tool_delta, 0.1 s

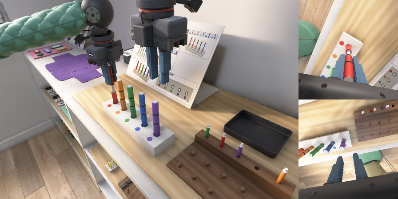R 10 186 364, 0 100 0, 65 0 -76, 24. L -147 287 552, 0 100 0, 54 0 84, 17. Camera 435, -4 56 83, 100 6 0

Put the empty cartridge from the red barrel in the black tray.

R500500500 L499500499500500500494
